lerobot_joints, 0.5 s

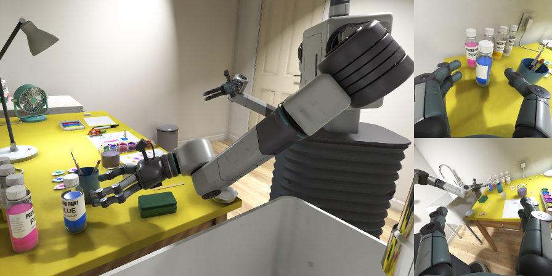R joints -1 12 6 120 -91 74 -137, 448 -97 263, 33 94 -12, 88 -35 -32, 126, tips 0 -75 146, 12 74 147, -12 74 147. L joints 82 72 -122 92 -31 -49 -132, 659 530 109, 90 34 -28, 36 -93 0, 78, tips 0 48 145, 12 -47 146, -12 -47 146. Torso joints 237. Camera 365 1015 404, 11 -95 -30, -99 -14 6
{"right_j1.pos": -1.3, "right_j2.pos": 12.0, "right_j3.pos": 6.0, "right_j4.pos": 119.9, "right_j5.pos": -90.5, "right_j6.pos": 74.0, "right_j7.pos": -136.7, "right_grip.pos": 100, "right_thumb_x.pos": 0.0, "right_thumb_y.pos": -74.9, "right_thumb_z.pos": 145.6, "right_index_x.pos": 11.5, "right_index_y.pos": 73.6, "right_index_z.pos": 146.7, "right_middle_x.pos": -11.5, "right_middle_y.pos": 73.6, "right_middle_z.pos": 146.7, "left_j1.pos": 82.0, "left_j2.pos": 72.0, "left_j3.pos": -121.7, "left_j4.pos": 92.5, "left_j5.pos": -31.1, "left_j6.pos": -49.1, "left_j7.pos": -132.1, "left_grip.pos": 61, "left_thumb_x.pos": 0.0, "left_thumb_y.pos": 48.0, "left_thumb_z.pos": 145.2, "left_index_x.pos": 11.5, "left_index_y.pos": -46.7, "left_index_z.pos": 146.4, "left_middle_x.pos": -11.5, "left_middle_y.pos": -46.6, "left_middle_z.pos": 146.4, "t1.pos": 237.0}

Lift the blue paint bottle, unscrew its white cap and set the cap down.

{"right_j1.pos": -1.3, "right_j2.pos": 12.0, "right_j3.pos": 6.0, "right_j4.pos": 119.8, "right_j5.pos": -90.5, "right_j6.pos": 74.0, "right_j7.pos": -136.7, "right_grip.pos": 100, "right_thumb_x.pos": 0.0, "right_thumb_y.pos": -74.9, "right_thumb_z.pos": 145.6, "right_index_x.pos": 11.5, "right_index_y.pos": 73.6, "right_index_z.pos": 146.8, "right_middle_x.pos": -11.5, "right_middle_y.pos": 73.6, "right_middle_z.pos": 146.8, "left_j1.pos": 81.0, "left_j2.pos": 69.8, "left_j3.pos": -121.5, "left_j4.pos": 89.0, "left_j5.pos": -31.5, "left_j6.pos": -48.2, "left_j7.pos": -130.3, "left_grip.pos": 53, "left_thumb_x.pos": 0.0, "left_thumb_y.pos": 42.0, "left_thumb_z.pos": 145.2, "left_index_x.pos": 11.5, "left_index_y.pos": -41.7, "left_index_z.pos": 146.4, "left_middle_x.pos": -11.5, "left_middle_y.pos": -41.6, "left_middle_z.pos": 146.4, "t1.pos": 237.0}
